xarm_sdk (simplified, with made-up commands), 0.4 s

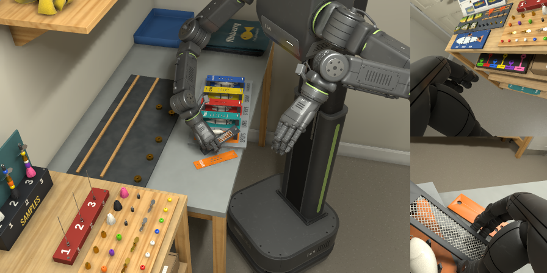R 359 -22 844, -34 -9 -93, 0 100 -9, 35, tips 13 14 104, 20 61 105, 6 61 105, -8 34 55, -18 33 50. L 381 390 1206, 0 0 -100, -99 -17 0, 81, tips 13 10 103, 18 -89 104, 3 -90 105, -11 -90 102, -24 -88 86. Base. Camera 958 1016 1963, -35 -65 -67, -87 49 -2
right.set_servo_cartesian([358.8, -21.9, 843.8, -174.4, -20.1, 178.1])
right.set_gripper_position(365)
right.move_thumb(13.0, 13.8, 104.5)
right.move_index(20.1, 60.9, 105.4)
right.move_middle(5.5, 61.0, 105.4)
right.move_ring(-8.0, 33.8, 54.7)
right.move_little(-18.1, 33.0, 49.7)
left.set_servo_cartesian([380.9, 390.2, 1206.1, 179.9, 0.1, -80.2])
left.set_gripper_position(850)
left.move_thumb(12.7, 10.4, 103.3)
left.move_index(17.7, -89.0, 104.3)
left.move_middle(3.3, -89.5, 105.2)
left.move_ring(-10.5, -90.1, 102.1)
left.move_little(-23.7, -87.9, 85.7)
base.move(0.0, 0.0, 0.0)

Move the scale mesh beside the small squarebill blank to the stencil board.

right.set_servo_cartesian([358.9, -22.0, 843.9, -174.5, -20.1, 178.2])
right.set_gripper_position(50)
right.move_thumb(13.6, 27.3, 102.6)
right.move_index(19.3, 52.5, 104.2)
right.move_middle(5.0, 53.1, 103.5)
right.move_ring(-8.0, 33.8, 51.2)
right.move_little(-17.3, 33.5, 46.8)
left.set_servo_cartesian([381.1, 390.3, 1206.0, 180.0, 0.2, -80.2])
base.move(0.1, 0.3, 0.0)
